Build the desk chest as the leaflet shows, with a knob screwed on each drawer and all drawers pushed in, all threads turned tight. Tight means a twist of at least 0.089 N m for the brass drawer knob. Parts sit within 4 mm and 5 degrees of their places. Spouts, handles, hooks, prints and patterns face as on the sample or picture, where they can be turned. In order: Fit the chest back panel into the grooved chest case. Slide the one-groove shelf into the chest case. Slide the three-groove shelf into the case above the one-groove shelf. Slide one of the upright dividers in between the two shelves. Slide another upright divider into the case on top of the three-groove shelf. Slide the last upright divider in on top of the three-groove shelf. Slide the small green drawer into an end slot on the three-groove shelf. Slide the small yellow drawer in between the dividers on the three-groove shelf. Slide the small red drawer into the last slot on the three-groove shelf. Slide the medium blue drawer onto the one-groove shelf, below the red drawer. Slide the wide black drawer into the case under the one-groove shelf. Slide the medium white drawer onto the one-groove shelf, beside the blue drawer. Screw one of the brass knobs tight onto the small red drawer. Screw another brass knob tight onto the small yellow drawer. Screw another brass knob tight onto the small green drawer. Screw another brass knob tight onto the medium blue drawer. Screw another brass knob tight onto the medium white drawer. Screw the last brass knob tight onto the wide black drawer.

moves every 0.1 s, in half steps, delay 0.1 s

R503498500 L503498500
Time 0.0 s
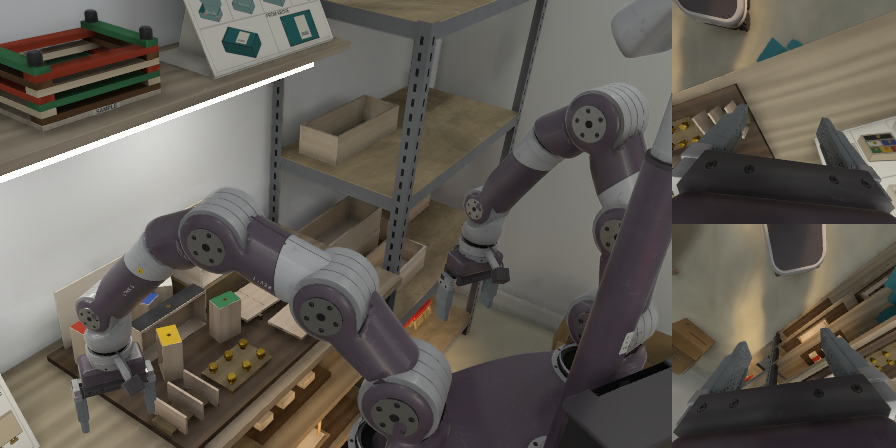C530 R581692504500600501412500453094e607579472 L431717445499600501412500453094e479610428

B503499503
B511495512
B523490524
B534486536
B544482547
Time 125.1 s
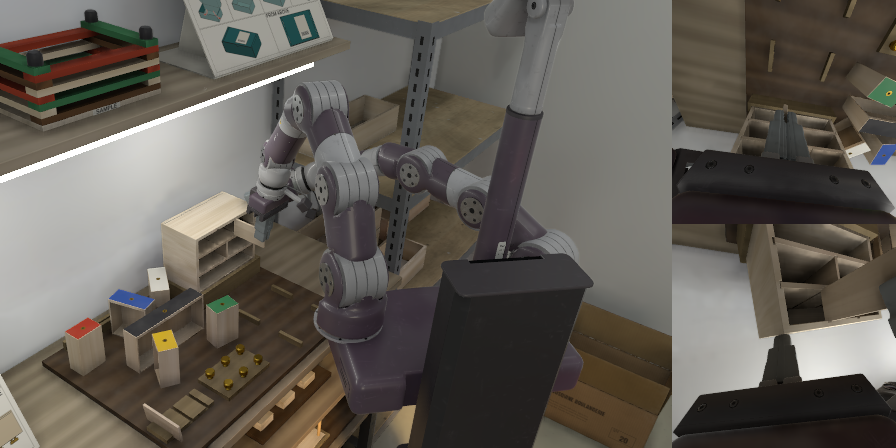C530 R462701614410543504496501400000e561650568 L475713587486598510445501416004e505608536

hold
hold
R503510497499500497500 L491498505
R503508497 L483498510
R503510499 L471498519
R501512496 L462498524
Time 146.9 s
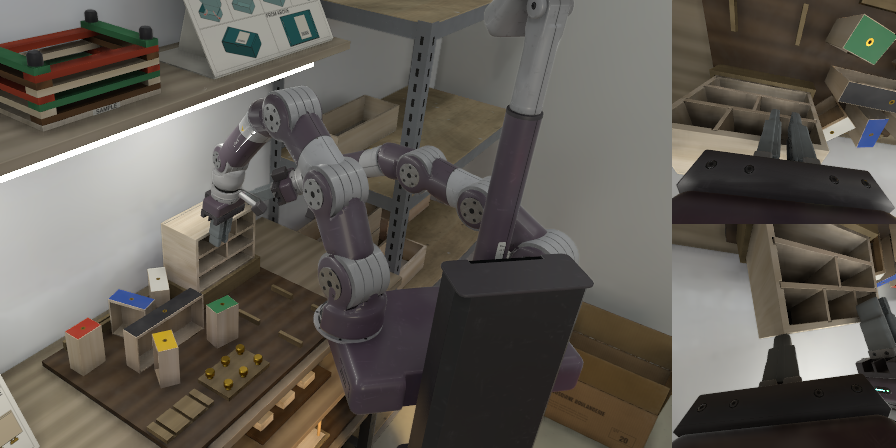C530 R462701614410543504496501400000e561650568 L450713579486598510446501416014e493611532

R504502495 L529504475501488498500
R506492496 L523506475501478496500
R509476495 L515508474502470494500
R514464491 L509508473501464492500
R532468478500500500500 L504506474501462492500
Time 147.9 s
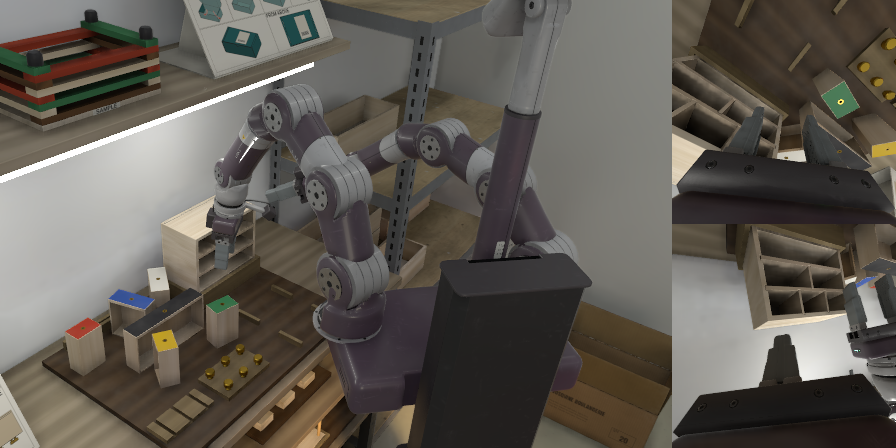C530 R479695606410544503497500400000e570632564 L456717567491599506494506400053e494608528

R609518475498492506500 L504508469500462496500
R607518474498494506500 L503508467501464496500
R609518475497494507500 L503510467501464496500
R607520476499496508500 L503512465500464496500
R608520479499498508500 L504512463498462495500
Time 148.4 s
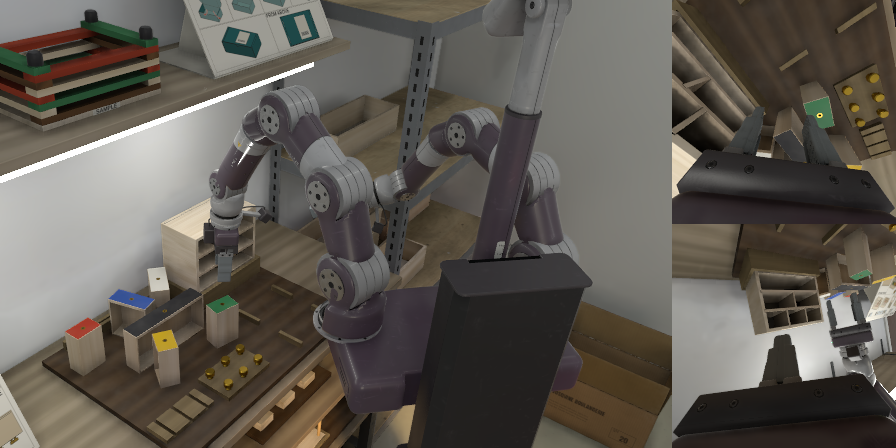C530 R506700600408538497502499400000e584625564 L456720558494600504527506404053e492608525

R608518479498500510500 L504512463498462495500
R608518477500502511500 L505514461500462496500
R606518478500504511500 L505514461500464496500
R603518479502506512500 L505514461499466497500
R598514481502506512500 L506514464499468497500
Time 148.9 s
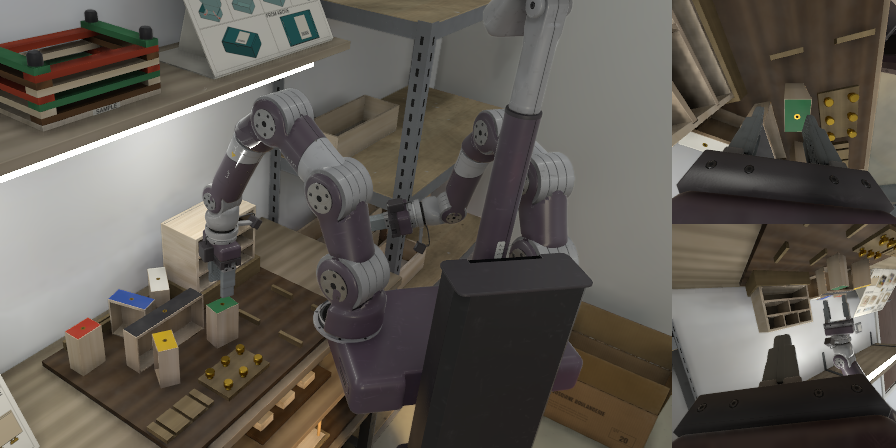C530 R533705595405531500500499400000e598625567 L456724549498600502558503419053e489609522

R577512486501506509500 L506510470499474497500
R549508490500504504500 L504506480499482497500
R524504494501502503500 L502502490
hold
hold
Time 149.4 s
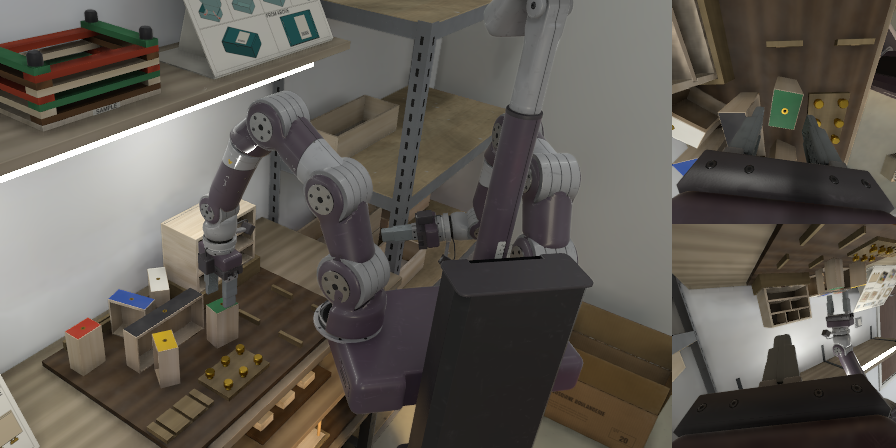C530 R548708593403526504496500400000e608628569 L457727544500600501571501430053e488610521

hold
hold
hold
R503500499
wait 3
R501498498 L504510500
L507520503499500502500
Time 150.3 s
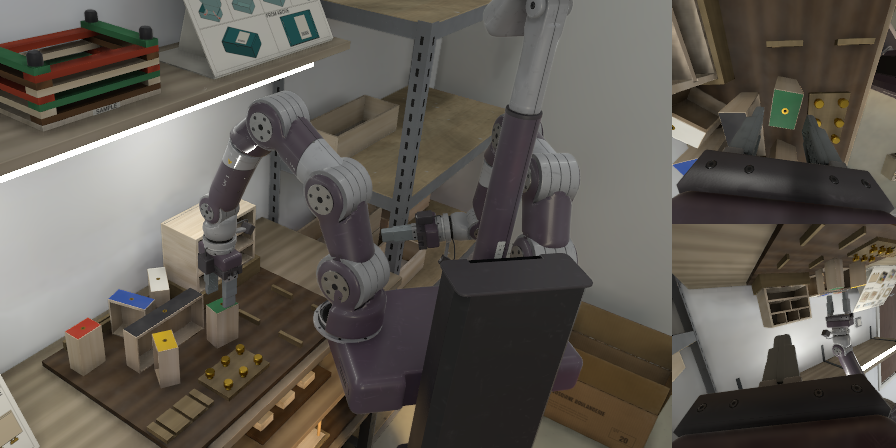C530 R548708593403525504496500400000e608628570 L457727544499600501571501429053e488610521

L507530505
L504534501
L501532498500500500500
L501526498
L501514498
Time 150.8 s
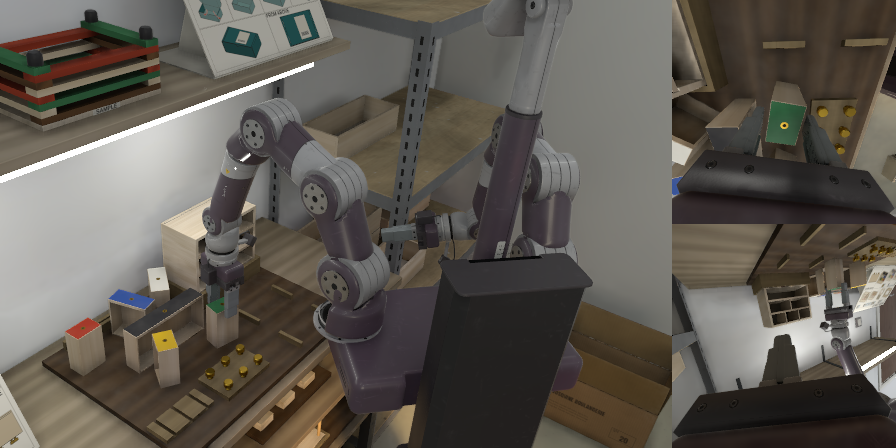C530 R547708593403526504496500400000e608628570 L458735544499600500571501429053e484615524

hold
hold
L503496499500500500460
L503498499500500500460
L503498499500500500460
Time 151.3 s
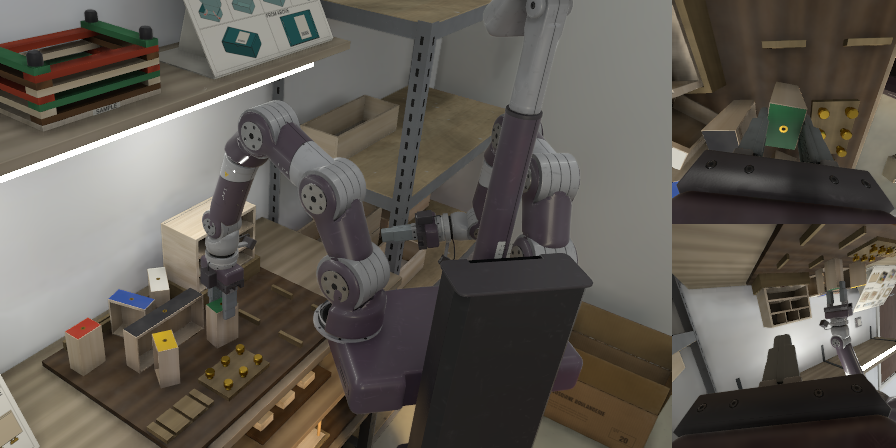C530 R547708593403526504496500400000e608628570 L458736544499600500571501429040e483616525

hold
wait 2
L501480498
L503464499501500503500
L516462504510498513500
L530468510519498523500
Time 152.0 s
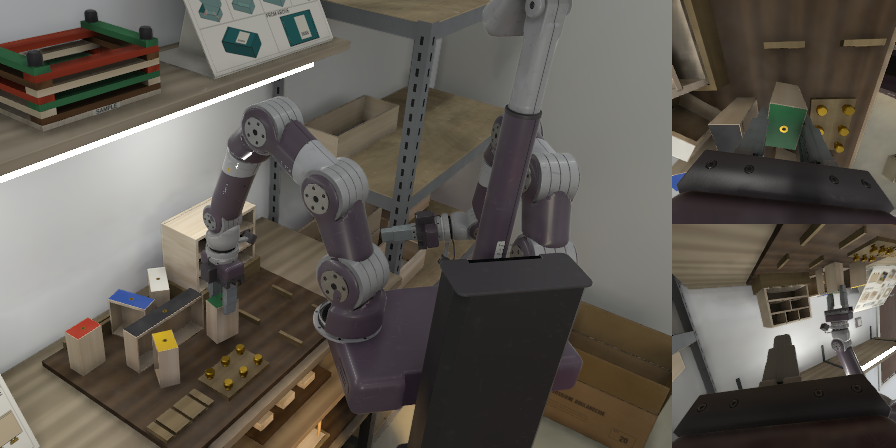C530 R547708593403526504496500400000e608628570 L458732544498600501571502429040e485614524

L537474515526498528500
L538476517530500527500
L537480519531500525500
L538482524532498523500
L540484529534500522500
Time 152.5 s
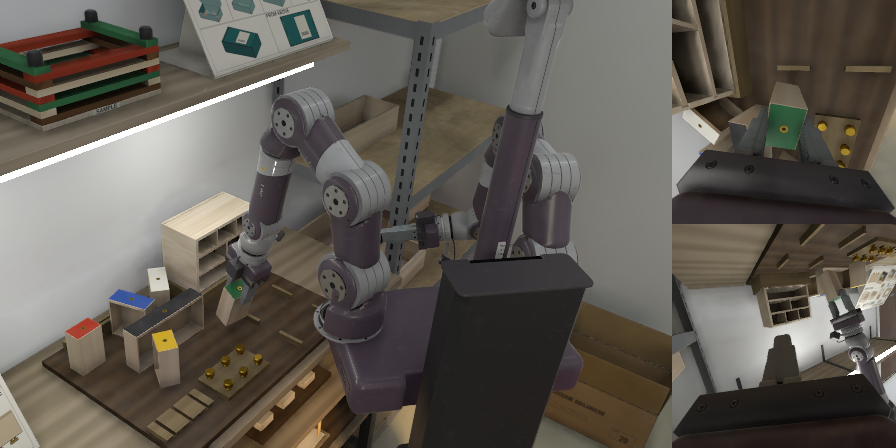C530 R548708593403525504496500400000e608628570 L467726549474593524567536435040e498606518

L539486531534502522500
L536488534532504523500
L529488535527506528500
L525488534522506532500
L521488534518504535500
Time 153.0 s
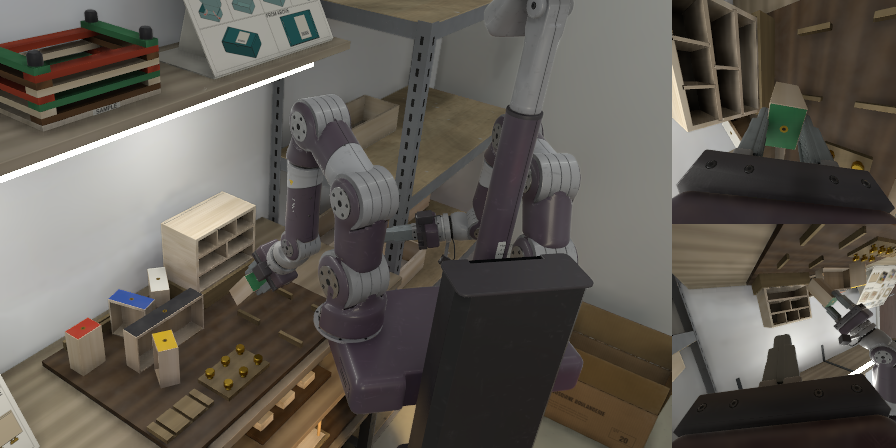C530 R548708593403526504496500400000e608628570 L475723557455576548554566447040e506609521

L519490538519502538500
L518490542522502537500
L516488545523500533500
L515486549526498532500
L514484551529496531500
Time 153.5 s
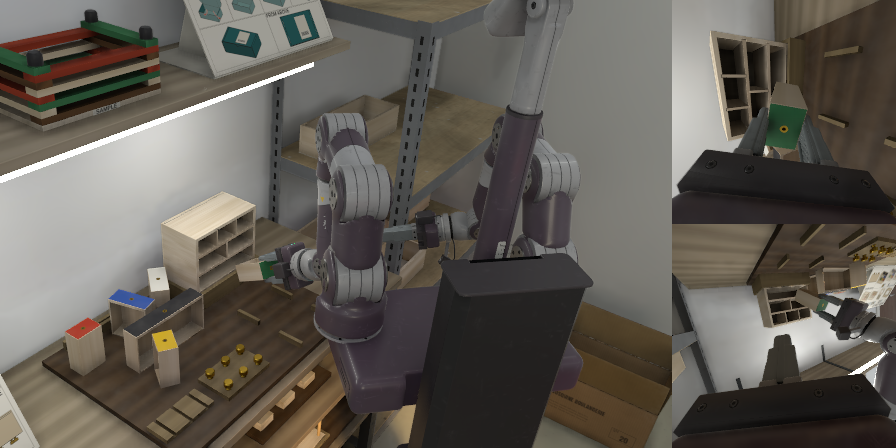C530 R548708593403526504496500400000e608628570 L480720568436548559529587461040e516622534

L513482553529492529500
L510482556528488526500
L507482559529486525500
L505480558530484523500
L504480553527484519500
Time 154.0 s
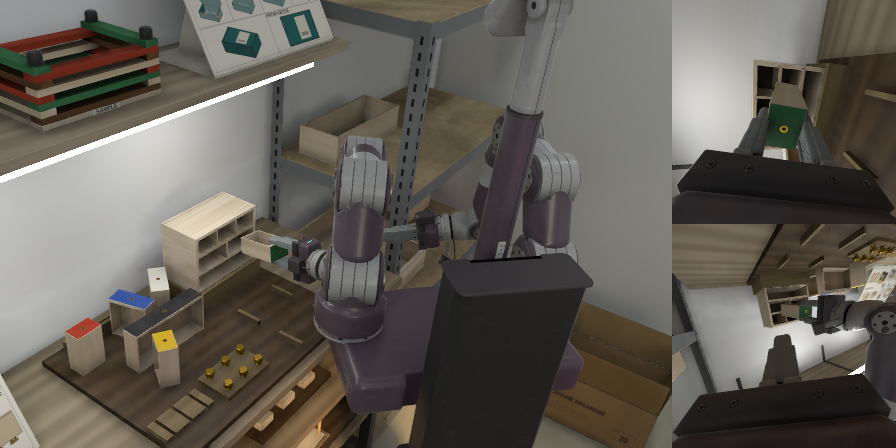C530 R548708593403526504496500400000e608628570 L483716583422515560508599486040e528637545

L504482543520486515500
L501488529513490510500
L501492513
hold
hold
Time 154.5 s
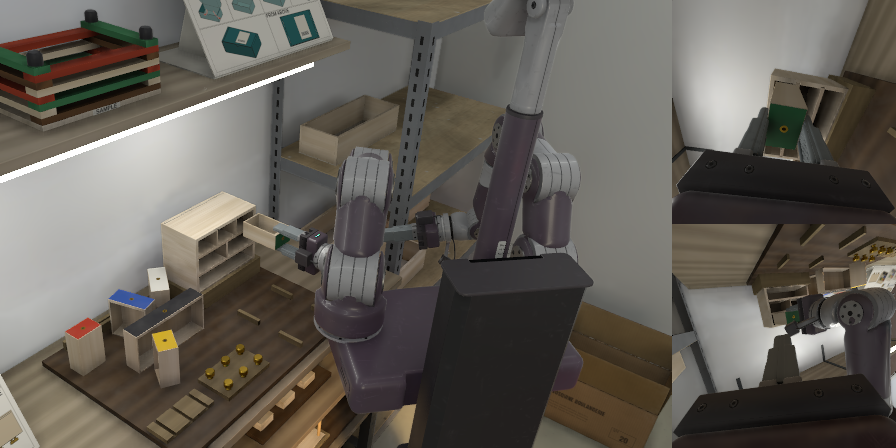C530 R548708593403525504496500400000e608628570 L484713591416499554499600500040e532645550

L499500497502500501500
L499500497
hold
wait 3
L499498497
hold
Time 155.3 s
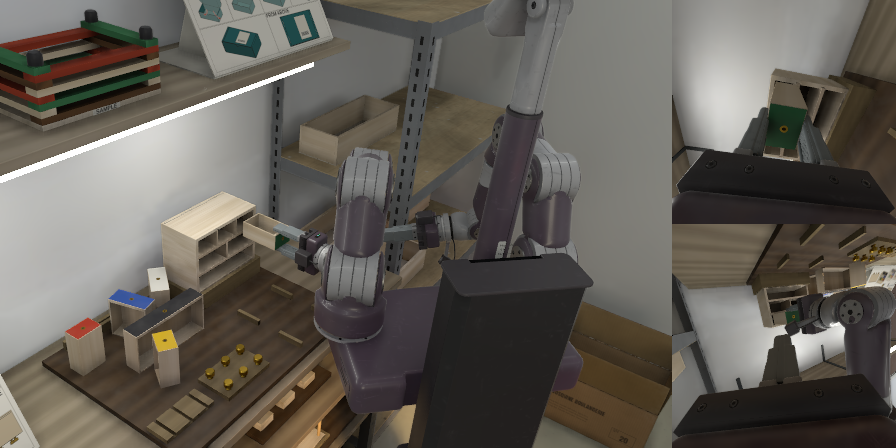C530 R548708593403525504496500400000e608628570 L483713591416499554499600500040e532645550

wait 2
L491496501
L483494504499498497500
L480496507
L483498506
L487498506
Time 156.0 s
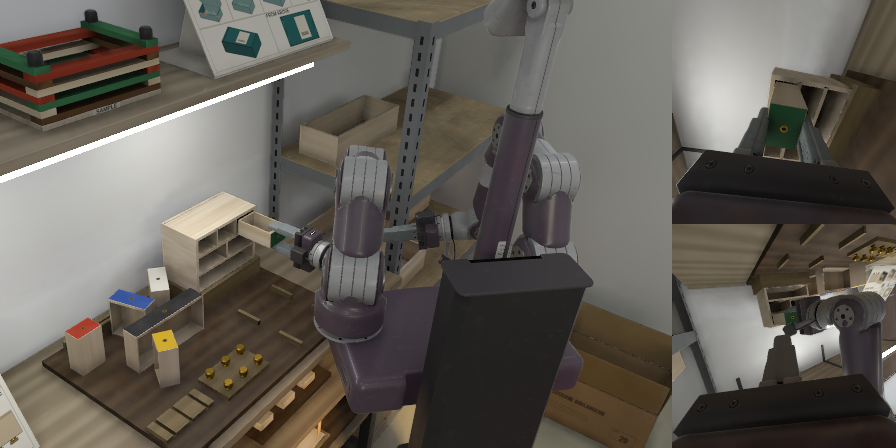C530 R548708593403525504496500400000e608628570 L480713592415500553500600500040e530644550

L489498506
L492500503500500500500
hold
hold
hold
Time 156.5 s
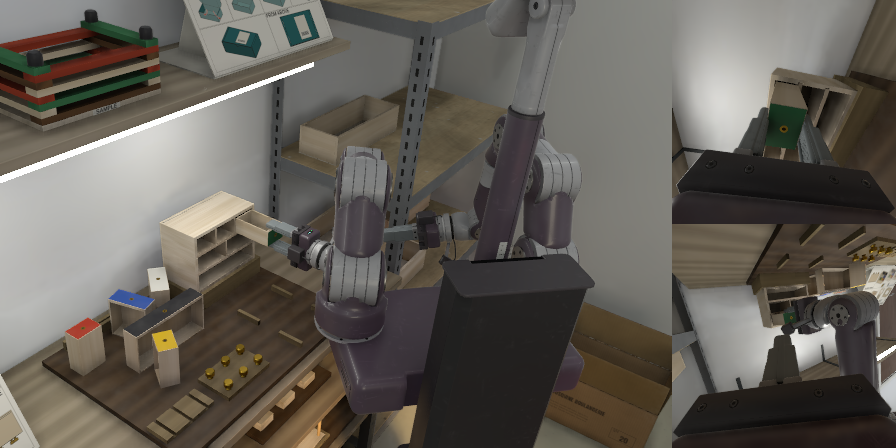C530 R548708593403525504496500400000e608628570 L479712593415499553499600501040e528645551

L501500498
L505500493
L507498492500500500500
L510498491
L510500491500500500500
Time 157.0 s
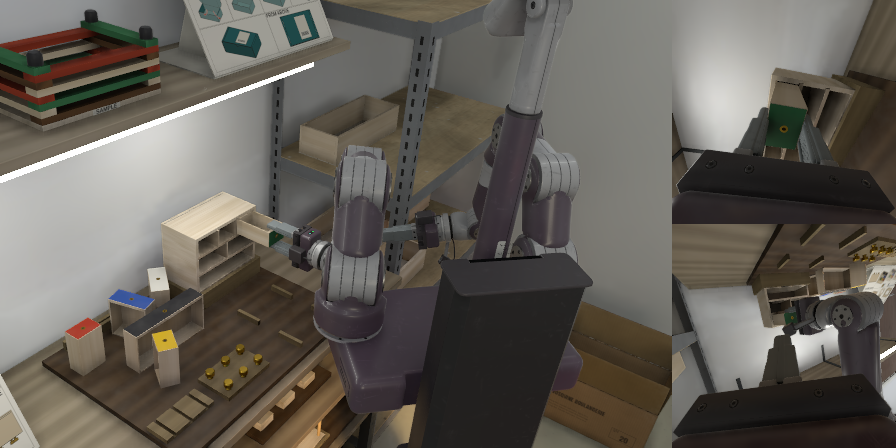C530 R547708593403525504496500400000e608628570 L480713592415499553499600500040e529645550

L509500493
hold
hold
hold
L496500500
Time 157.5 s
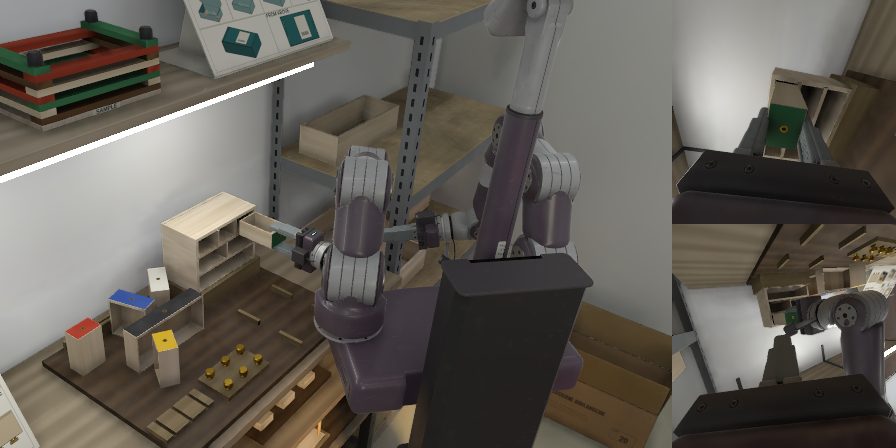C530 R548708593403525504496500400000e608628570 L481713592415500553500600500040e530645550

L492502503
L490500504
L490498504
L490498504502500501500
L490498504
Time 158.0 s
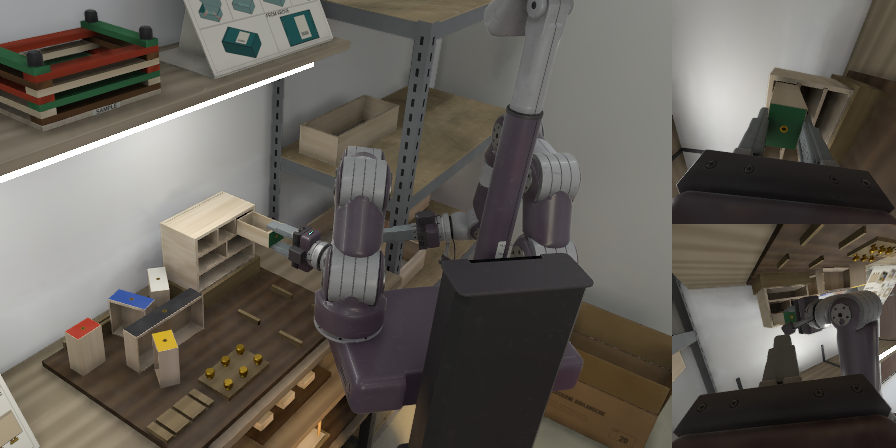C530 R548708593403525504496500400000e608628570 L479713593415500553499600500040e529645551

hold
hold
hold
hold
L489498506
L478498513
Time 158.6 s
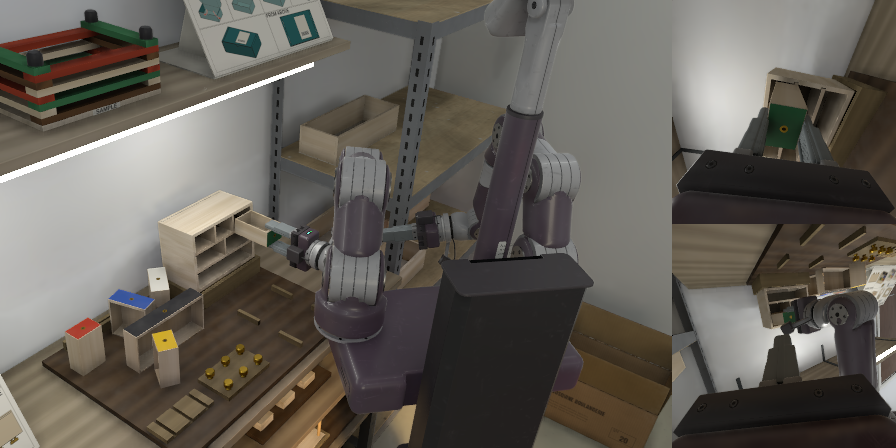C530 R548708593403525504496500400000e608628570 L478713593415499553499600500040e528645551

L464500520
L455500525
L452498528
L458498524
L469498518
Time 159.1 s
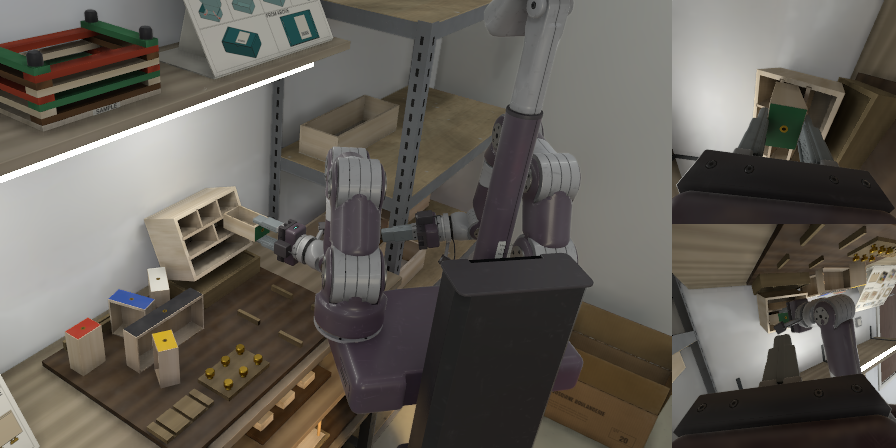C530 R548708593403525504496500400000e608628570 L469713599415499553499600501040e520646552

L478498513498500499511
hold
L478498513501500498500
hold
L501496498
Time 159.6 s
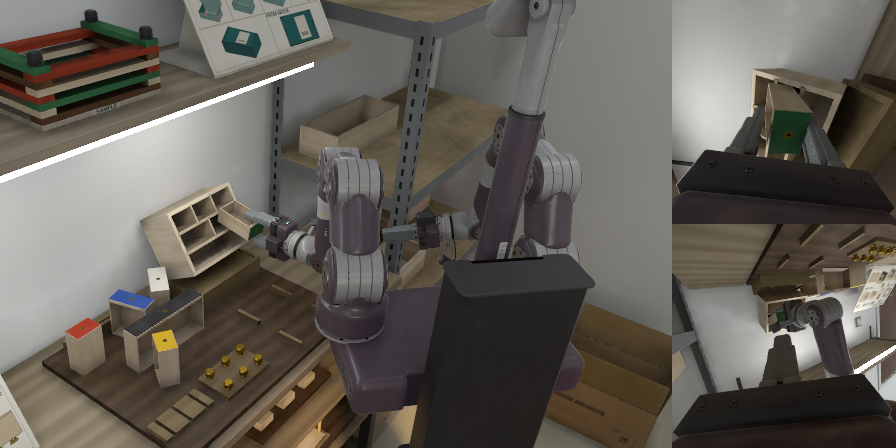C530 R548708593403525504496500400000e608628570 L464714602415500552499600500052e517647553

L514494491
L524496484
L527498481
L525500482
L515500489
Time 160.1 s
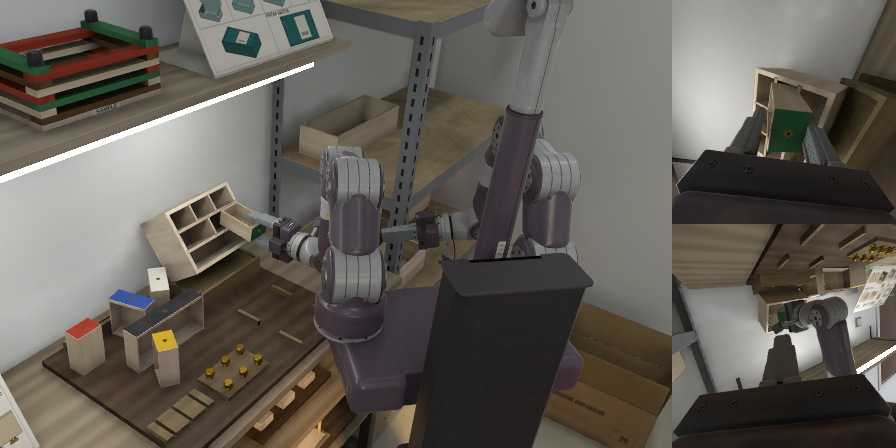C530 R548708593403525504496500400000e608628570 L468713600415500553500600500052e519646552

L507498494
hold
L501498498500500500468
hold
hold
hold
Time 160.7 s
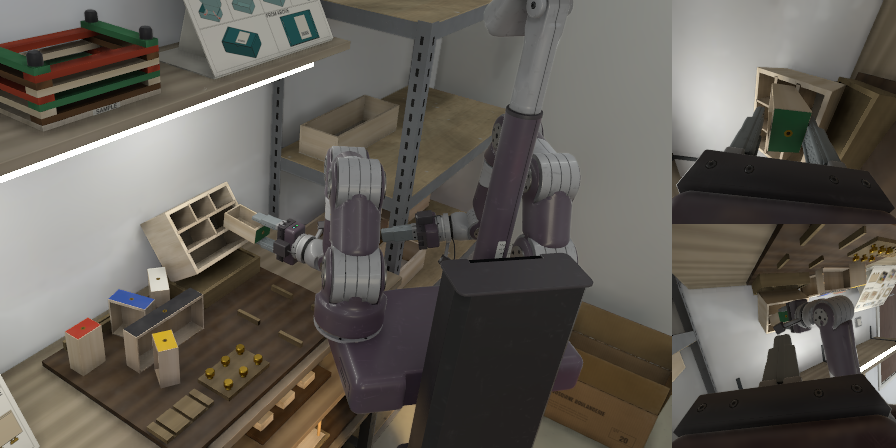C530 R548708593403525504496500400000e608628570 L470713599415500553500600500052e521646552

hold
hold
hold
L497498501
L492498503
L487498506
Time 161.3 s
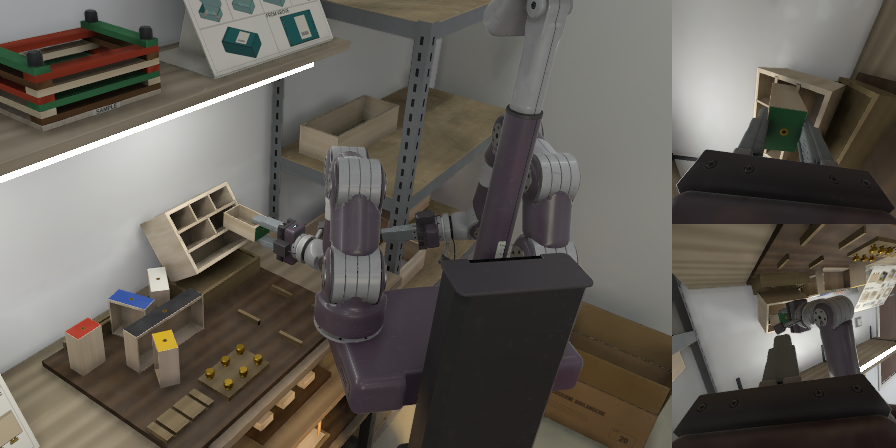C530 R548708593403525504496500400000e608628570 L470713599415500553499600500041e521646552

L484500509
L481500510
L478500511
L481498510
L481498510
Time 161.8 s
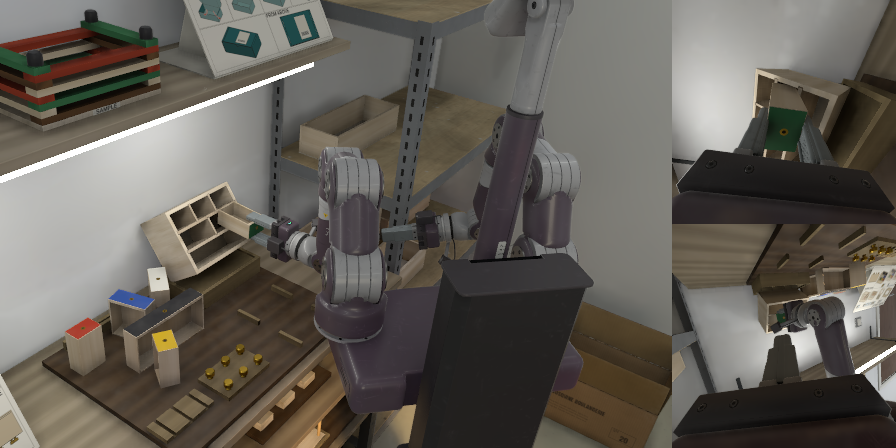C530 R548708593403525504496500400000e608628570 L466713601415499553499600500041e518647553

L490500503
L500502489500500496513
L491506458500500485500
L477508424499498471500
L469508406500496463500
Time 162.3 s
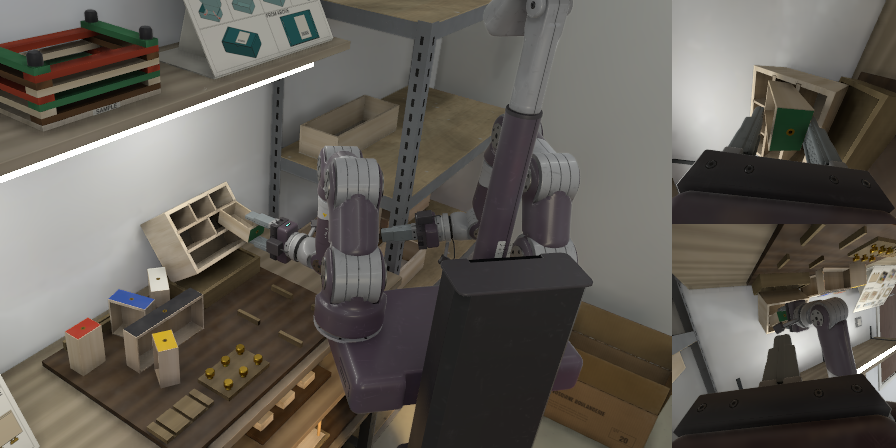C530 R547708593403526504496500400000e608628570 L465714599415503553503600500054e517645551

L468510407500494463500
L468510414500490463500
L469512421500488461500
L474510425500486463500
L476510426500484463500
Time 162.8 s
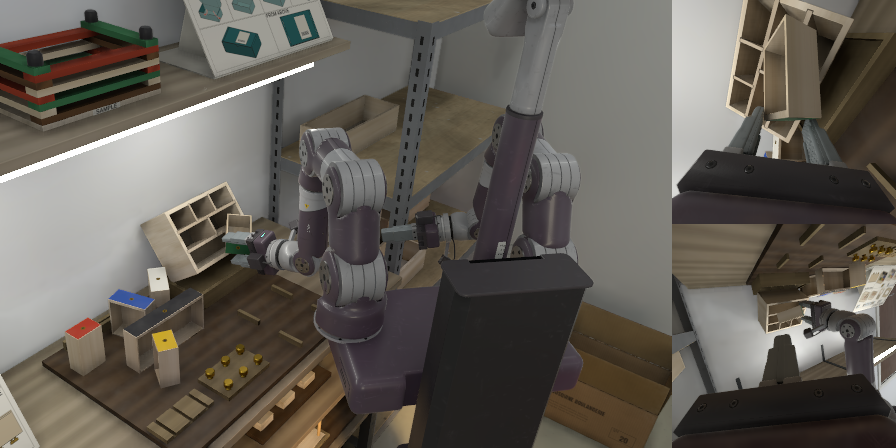C530 R548708593403525504496500400000e608628570 L456717577418531548535593501054e508631539

L475508428497482464500
L475508428494484465500
L476510430494484465500
L478510431494484465500
L480508436494484465500
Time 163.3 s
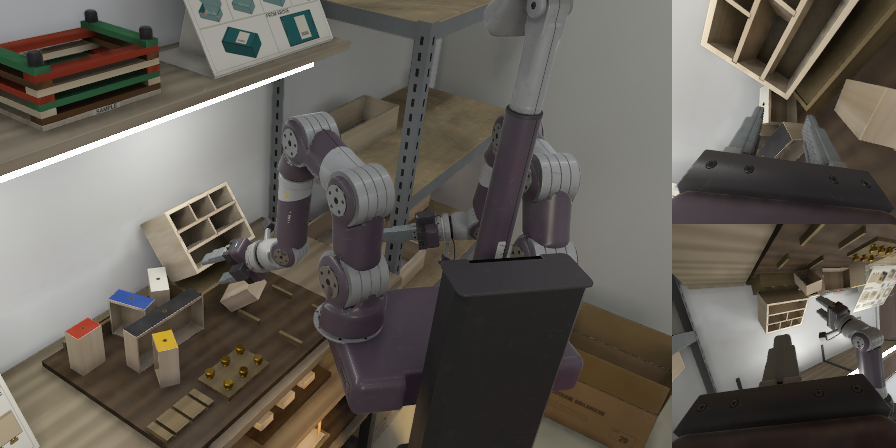C530 R548708593403525504496500400000e608628570 L450720558426557536563578506054e502619525

L481506439496484466500
L483508441497484464500
L482508443499484465500
L483506446501484466500
L485506447501482466500
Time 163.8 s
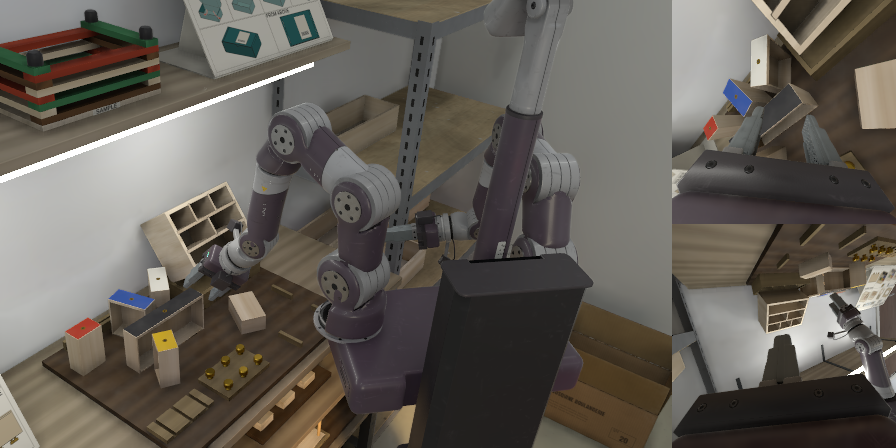C530 R547708593403525504496500400000e608628570 L444723543444579526583554514054e497612513

L484506442496480466500
L481506439489480468500
L481506439486482471500
L481506439487482469500
L481506439489482470500
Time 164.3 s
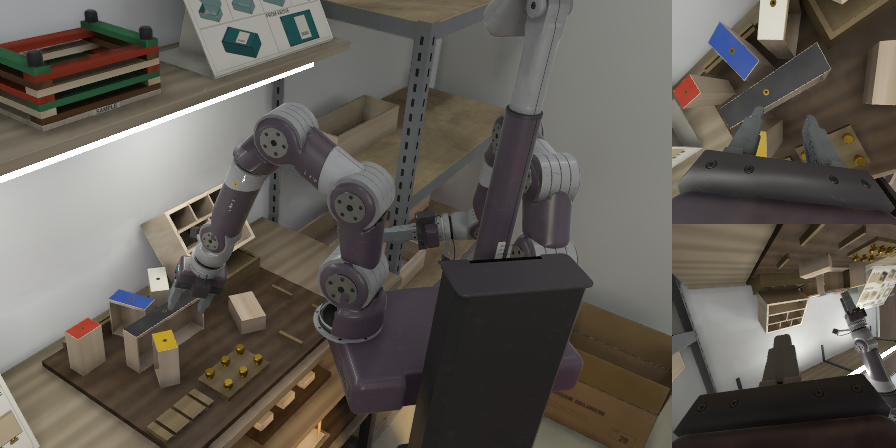C530 R547708593403525504496500400000e608628570 L440724529466593514592529527054e492610507

L483506441489482468500
L486506445489482468500
L485504451490484470500
L489502463494488476500
L494500476497492486500
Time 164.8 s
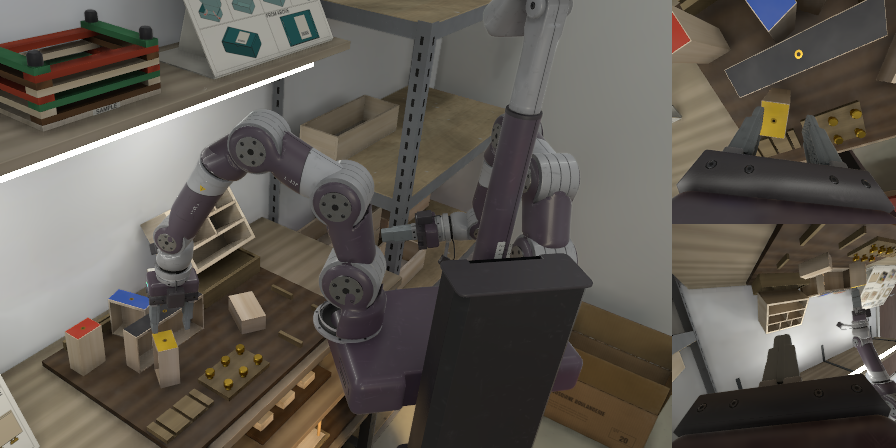C530 R547708593403526504496500400000e608628570 L435726514493600502591506540054e481613503

L498500488499496493500
L501498496
hold
hold
hold
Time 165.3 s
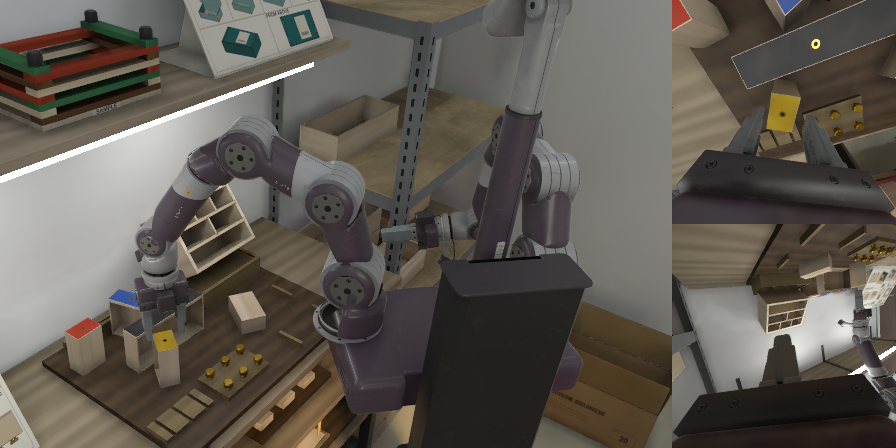C530 R547708593403526504496500400000e608628570 L434727511500600501590499544054e477615502

hold
L504498500
hold
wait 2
L499510497
L498522495497498501500
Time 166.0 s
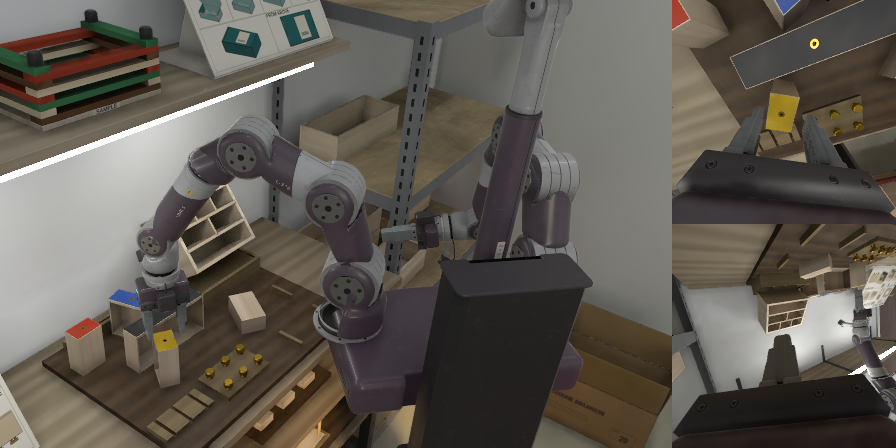C530 R547708593403526504496500400000e608628570 L434727512500600501590500543054e478615502

L500530496
L501532498
L501530498
L501524498
L503514499
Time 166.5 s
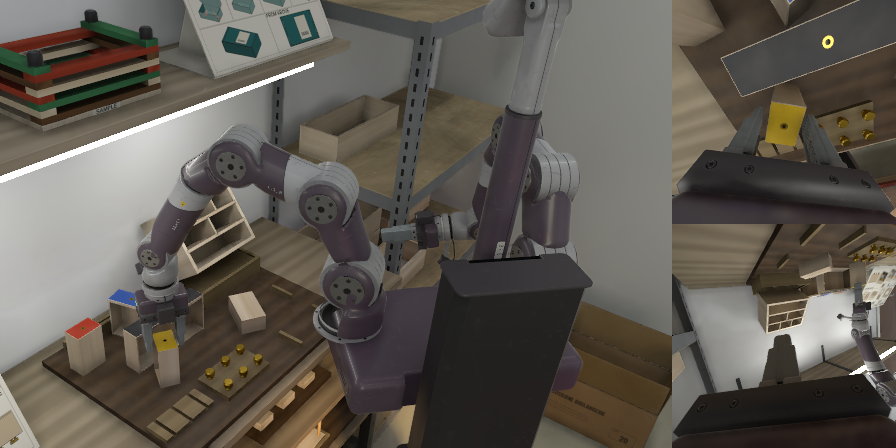C530 R547708593403526504496500400000e608628570 L433735511500600500590500544054e473620503

hold
hold
L503496499500500500460
L503498499500500500460
L503498499500500500460
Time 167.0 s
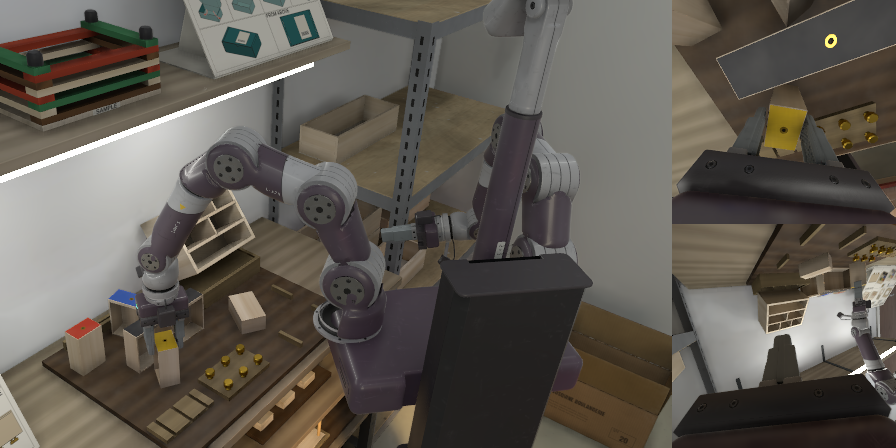C530 R547708593403526504496500400000e608628570 L433736511500600500590500544041e473621503

L503498499500500500490
L503498499502500501490
L503498499502500501490
hold
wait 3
L503482499
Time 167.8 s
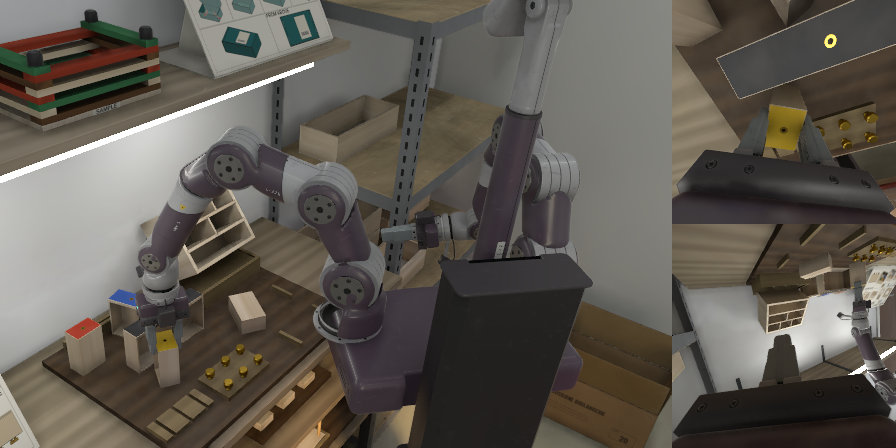C530 R547708593403526504496500400000e608628570 L433736511500600500590500544040e473621503

L507464503500502500500
L532452523498514495500
L558450545497524490500
L569458558500530500500
L569468560506532511500
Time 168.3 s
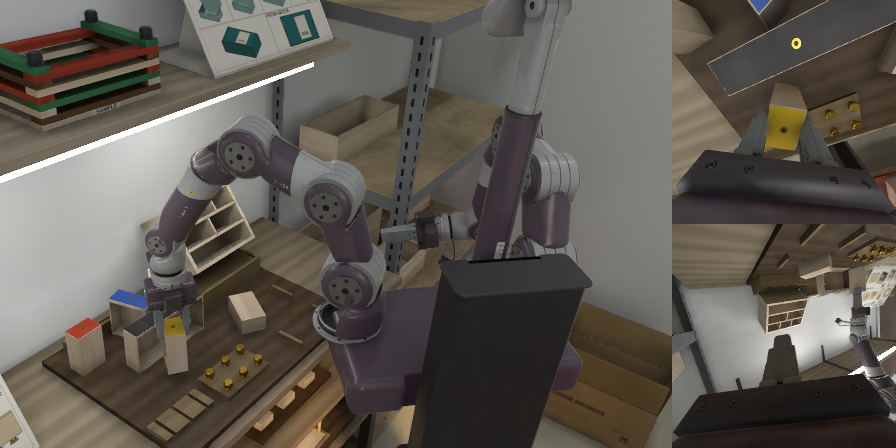C530 R547708593403526504496500400000e608628570 L439728516502600499593499536040e479615505

L565480554510532519500
L562486551511532522500
L558490549513530522500
L554494548514530523500
L552498547514530523500
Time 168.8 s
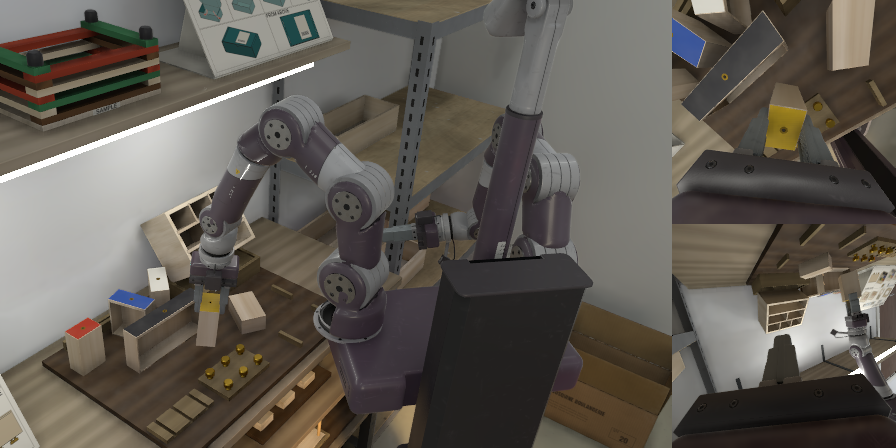C530 R547708593403525504496500400000e608628570 L455723530486599506599513510040e496607509

Re501500498 L549498545514530523500e531490508
Re501500496 L547498549517528522500e520492515
L546500551519528523500
L545502550519528523500
L541500549521526523500
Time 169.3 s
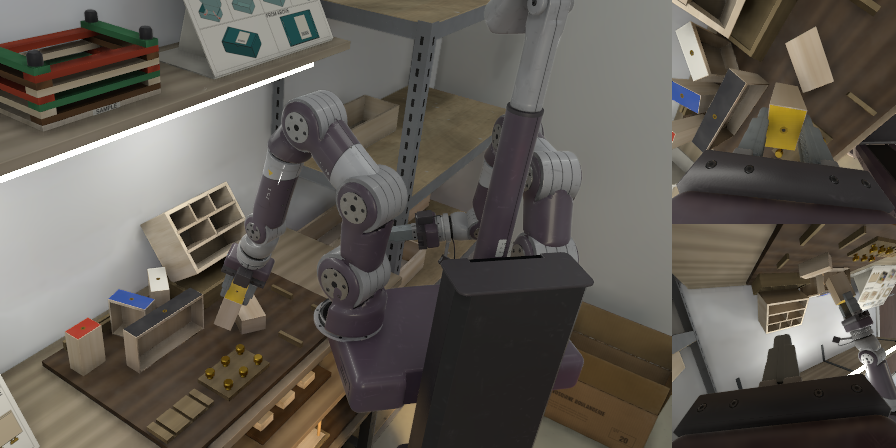C530 R547708593403525504496500400000e608628569 L466723542470592525593534488040e504605511

L533498546517524526500
L527498541511524530500
L520498536508522533500
L516496530506518535500
L512494529505514536500
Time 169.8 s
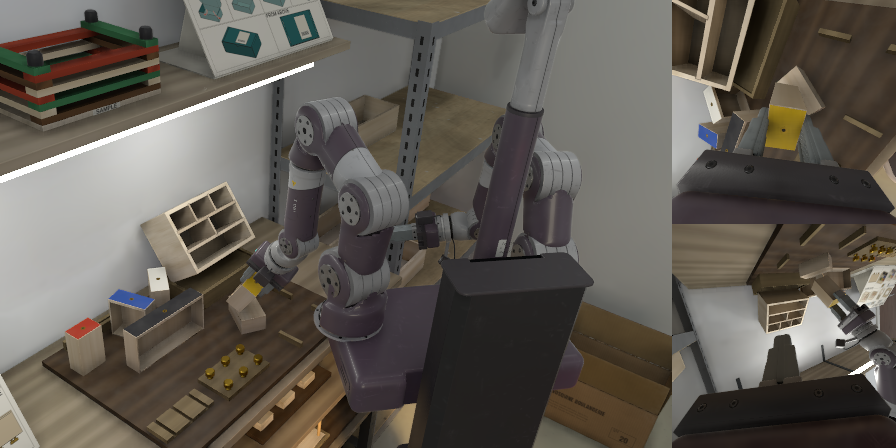C530 R548708593403526504496500400000e608628569 L474723554456579543577558474040e509609516

L510492530507512537500
L507490531509512538500
L507490531511510537500
L505488530513506538500
L503486531516504536500
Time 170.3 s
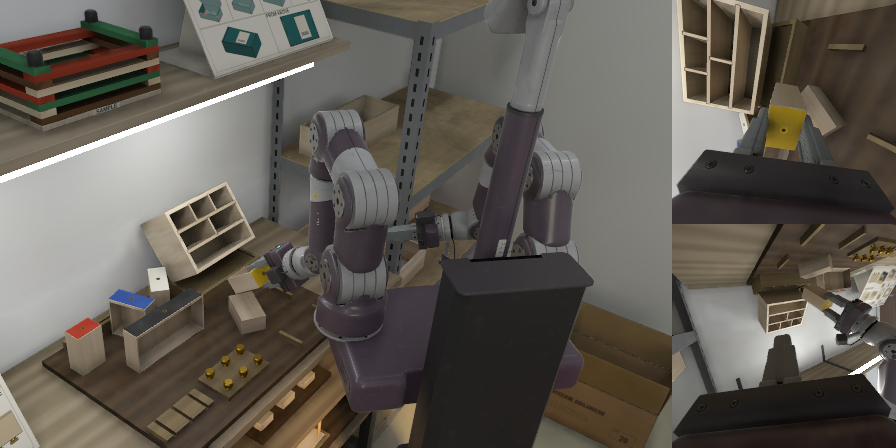C530 R548708593403526504496500400000e608628569 L477721562438558552551581471040e514618527

L500484532517502537500
L498484532518500535500
L497482529519496533500
L495480528521492534500
L493480527522490532500
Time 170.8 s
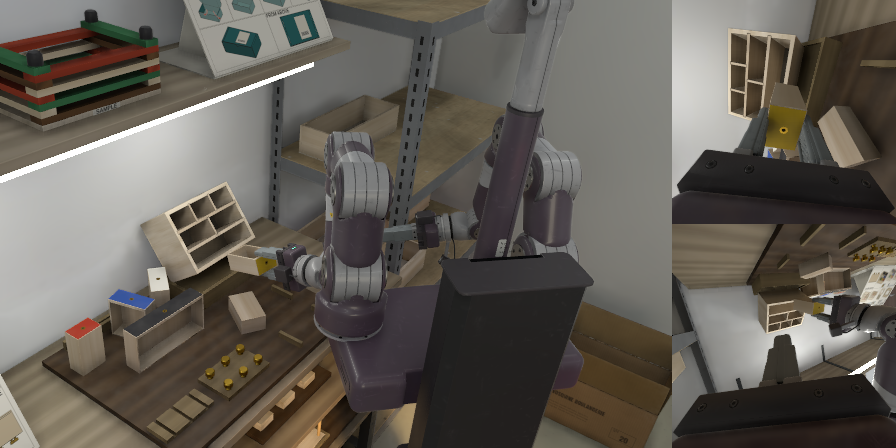C530 R548708593403526504496500400000e608628569 L476717570424527559522596484040e521633537

L491480527519490529500
L494484519515492521500
L496488511511494515500
hold
hold
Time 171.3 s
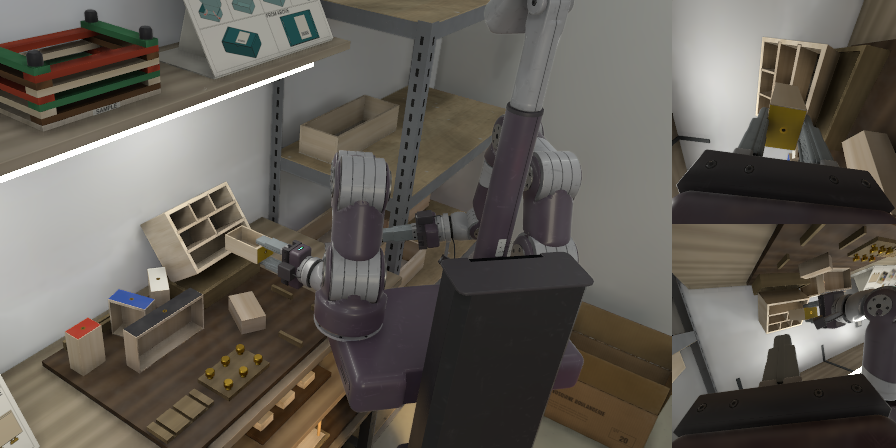C530 R548708593403525504496500400000e608628569 L475713576416500554500600500040e524644543

hold
hold
hold
L498498499
hold
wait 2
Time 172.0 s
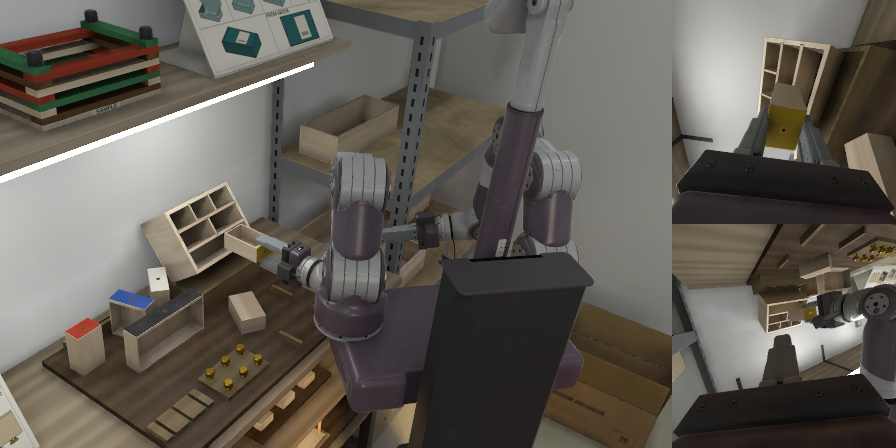C530 R548708593403525504496500400000e608628569 L474713577416499554499600500040e524645543

L500502494497500497500
L498506488490502492500
L496510479483506484500
L495512470477508478500
L495514464474506472500
L494514461473506470500
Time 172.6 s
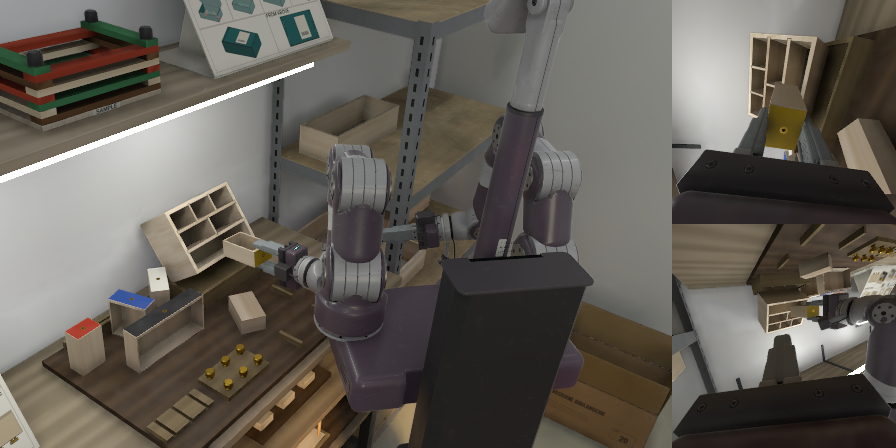C530 R548708593403525504496500400000e608628569 L474715573419514557509599489040e521638540

L494512461474504468500
L494512461476502469500
L493510458477500467500
L493508458479500466500
L493504458483498463500
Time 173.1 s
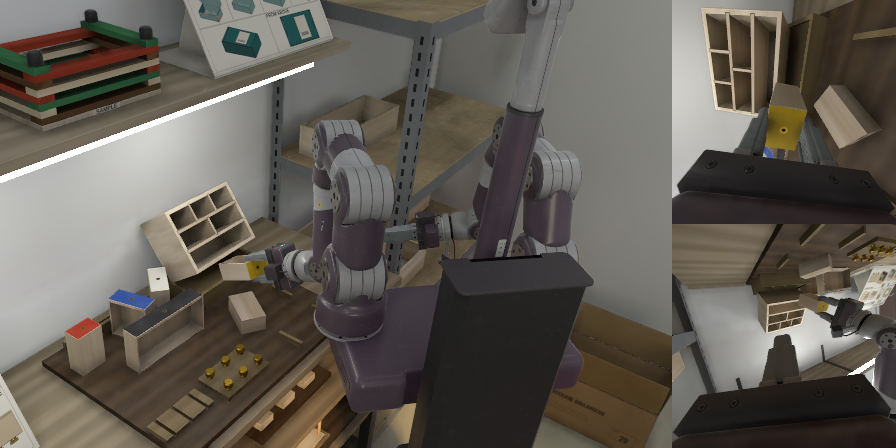C530 R548708593403525504496500400000e608628569 L472719564429548552535588467040e514622530

L493502458487496462500
L493500458490496461500
L490500460490494461500
L486498454489492463500
L482498448486490466500
